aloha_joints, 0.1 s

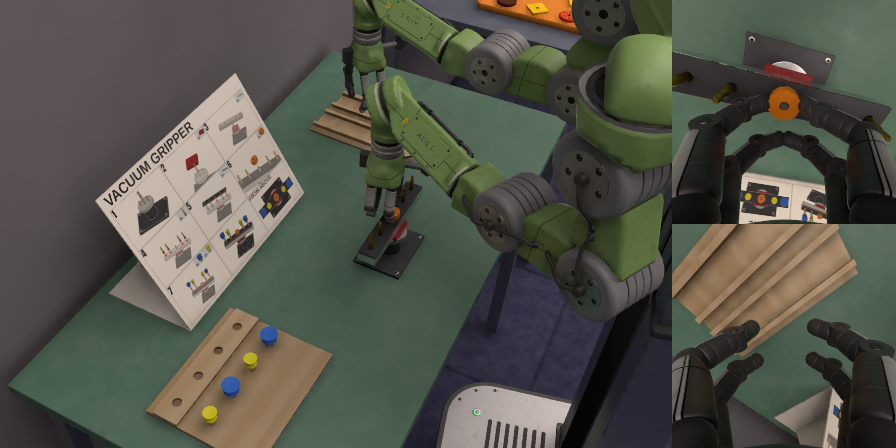R joints 25 5 65 32 135 127 -19, 526 -409 130, 0 0 -100, -61 79 0, 43, tips 18 -30 146, 18 29 146, -18 30 146, -18 -29 146. L joints -41 -14 83 29 41 -121 -7, 412 -91 110, 0 0 -100, 0 100 0, 21, tips 19 18 146, 18 -19 146, -18 -5 141, -18 5 141. Torso joints 779. Base. Camera 227 949 1130, 18 -68 -71, -97 -26 0
[-0.718, -0.244, 1.448, 0.509, 0.723, -2.112, -0.129, 0.17, 0.019, 0.018, 0.146, 0.018, -0.019, 0.146, -0.018, -0.005, 0.141, -0.018, 0.005, 0.141, 0.443, 0.089, 1.137, 0.555, 2.350, 2.223, -0.323, 0.34, 0.018, -0.030, 0.146, 0.018, 0.029, 0.146, -0.018, 0.030, 0.146, -0.018, -0.029, 0.146, 0.779, 0.000, 0.000, 0.000]

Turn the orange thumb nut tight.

[-0.725, -0.229, 1.425, 0.526, 0.732, -2.126, -0.279, 0.05, 0.018, -0.012, 0.131, 0.018, 0.024, 0.121, -0.018, 0.020, 0.126, -0.018, -0.020, 0.126, 0.444, 0.089, 1.137, 0.555, 2.350, 2.223, -0.324, 0.34, 0.018, -0.030, 0.146, 0.018, 0.029, 0.146, -0.018, 0.029, 0.146, -0.018, -0.029, 0.146, 0.779, 0.000, 0.000, 0.000]
